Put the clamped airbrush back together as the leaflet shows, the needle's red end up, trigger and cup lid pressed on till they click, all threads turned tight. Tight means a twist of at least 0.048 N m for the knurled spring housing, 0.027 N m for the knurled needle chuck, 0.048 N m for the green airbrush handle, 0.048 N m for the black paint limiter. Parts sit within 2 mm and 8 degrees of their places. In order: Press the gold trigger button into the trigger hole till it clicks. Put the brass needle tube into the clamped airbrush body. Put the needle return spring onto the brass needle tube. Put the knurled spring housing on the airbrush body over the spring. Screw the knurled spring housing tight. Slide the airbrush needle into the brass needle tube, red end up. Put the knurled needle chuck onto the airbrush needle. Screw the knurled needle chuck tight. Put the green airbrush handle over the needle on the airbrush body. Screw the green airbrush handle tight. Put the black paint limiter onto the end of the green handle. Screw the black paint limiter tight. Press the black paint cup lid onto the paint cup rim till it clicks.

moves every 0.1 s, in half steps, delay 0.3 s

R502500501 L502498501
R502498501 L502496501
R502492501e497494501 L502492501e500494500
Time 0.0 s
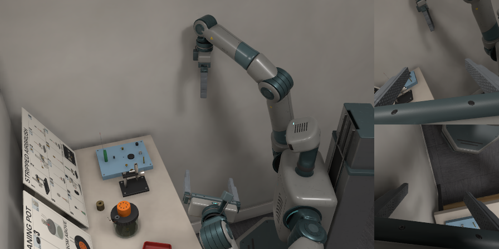C536 R517711601500600500494500400128e580682559 L515716475499516599597524497128e557768370

R503484504e497486501 L503484504e500486500
R503476504e497476501 L503476504e500478500
R503468504e498468499 L503466504e500470500
R502460501e498460499 L502458501e500462500
R502452501e498452499 L502450501e500452500
R502444501e496448500 L504444502e500446500
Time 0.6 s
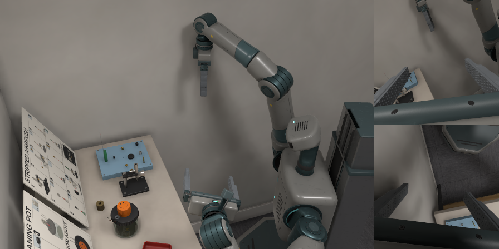C536 R517708601500600500494500400128e580679559 L515713475499516599597524497128e557765370

R503436504e494446504 L504436502e496442503
R503432504e493446505 L504430502e494440504
R503434504e495446506 L501432503e494440504
R502440501e496446503 L501438503e496444503
R502444501e497446501 L501442503e497446501
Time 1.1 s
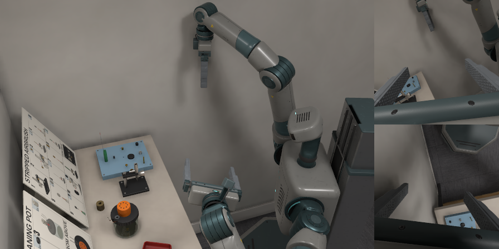C536 R517697601500600500494500400128e579669559 L515702475499516599597524497128e556754370

R502444501e496446498 L502444501e500446500
R504444502e496444498 L502442501e500446500
R504442502e496444498 L504442502e500444500
R504444502e498444499 L503444504e500446500
R502442501e497444501 L503442504e500444500
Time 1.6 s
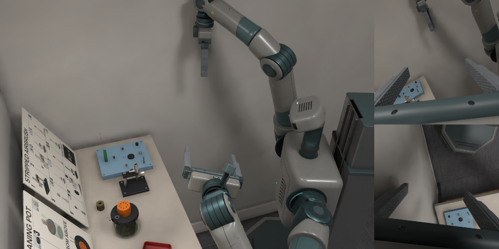C536 R517685601500600500494500400128e579657560 L515690475499516599597524497128e556743370

R502444501e498444499 L501444503e500446500
R501442503e496444500 L502440501e500444500
R503444504e496444498 L502442501e500444500
R503442504e496444500 L504438502e499442502
R504442502e497444501 L503440504e500444500
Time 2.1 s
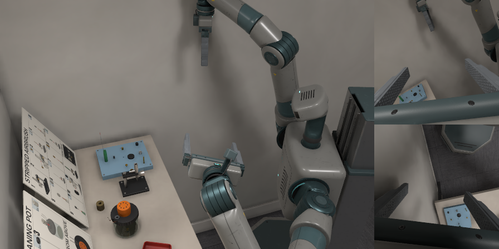C536 R517673601500600500494500400128e579646560 L515678475499516599597524497128e556731370

R504444502e497444501 L503442504e500444500
R504444502e498446499 L503444504e500446500
R504446502e496446498 L504444502e500448500
R502442501e496446500 L504442502e497446501
R501442503e496446500 L502442501e497446501
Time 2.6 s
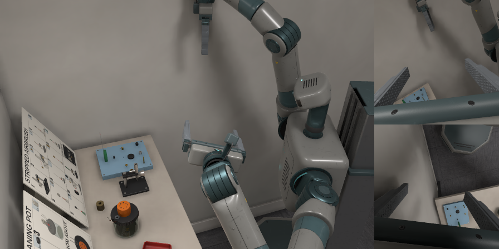C536 R517662601500600500494500400128e579634560 L515667475499516599597524497128e556720370

R501444503e497444501 L501442503e500444500
R503442504e497444501 L501442503e500444500
R504444502e498444499 L504442502e500444500
R504442502e496444500 L504440502e500444500
R504442502e496444500 L504440502e499444502
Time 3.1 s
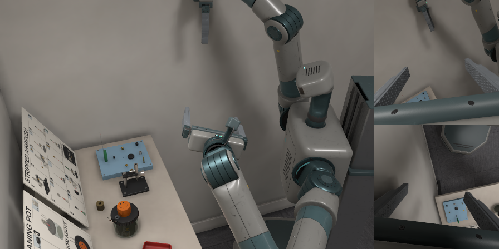C536 R517651601500600500494500400128e579623560 L514656475499516599597524497128e556708370

R503444504e496444500 L503442504e500444500
R503444504e496444498 L503444504e500446500
R503442504e496444500 L503440504e500444500
R504442502e497444501 L504440502e500444500
R504444502e497446501 L504442502e500446500
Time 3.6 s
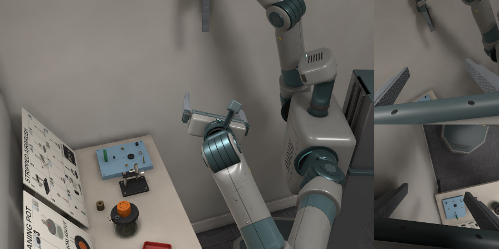C536 R517639601500600500494500400128e579612559 L515644475499516599597524497128e556697370

R504444502e497446501 L504444502e497446501
R504444502e496446500 L501444503e497446501
R501444503e496446500 L501444503e500446500
R501444503e496446500 L503442504e500446500
R503444504e496446500 L504442502e500446500
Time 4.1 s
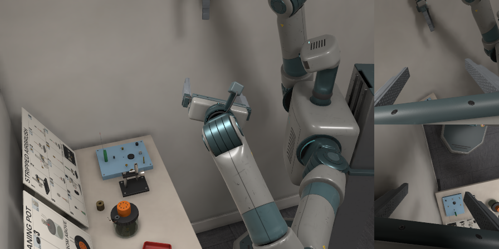C536 R517628601500600500494500400128e579600560 L515633475499516599597524497128e556686370

R504444502e496446500 L504442502e500446500
R504448502e498446499 L504446502e500448500
R504454502e500446496 L503452504e504450497
R504462502e501452494 L503462504e506458496
R503470504e498462495 L503470504e504468497
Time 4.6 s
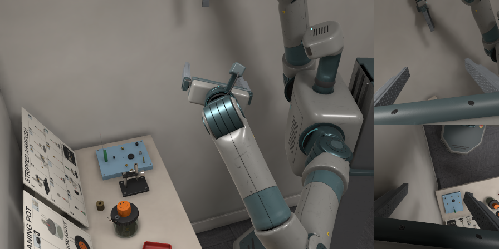C536 R517617601500600500494500400128e579589559 L515622475499516599597524497128e556675370

R503478504e496476498 L504478502e501478498
hold
hold
hold
hold
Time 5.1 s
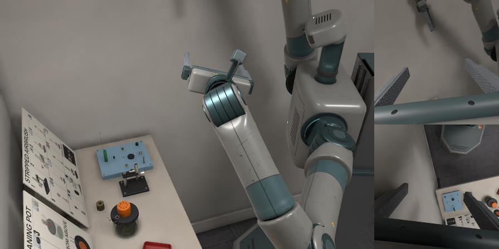C536 R517612601500600500494500400128e580582559 L515616475499516599597524497128e557668370

hold
B502505503
B506514509
B510524515
B513533521
B516541526
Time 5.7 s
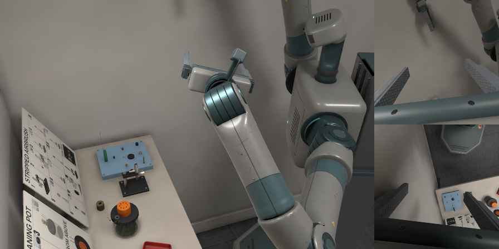C536 R516611600500600500494500400128e578582556 L515616474498516599597524498128e557668366

B519548530
B521554534
B523559537
B524561539
B524562540
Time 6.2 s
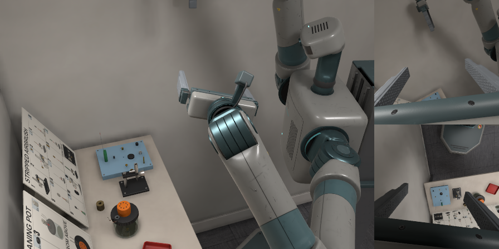C536 R499611568500600500504500400128e565582528 L510616442489516598597524507128e564668337

B523562540
B523561538
B522557536
B520551533
B517544529
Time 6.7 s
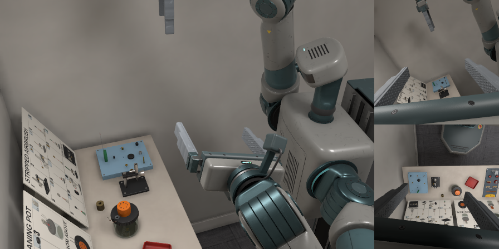C536 R481611515500600500519500402128e552582486 L510616392475516595595524521128e579668297

B514537524
B511528518
B508519512
B504509506
hold
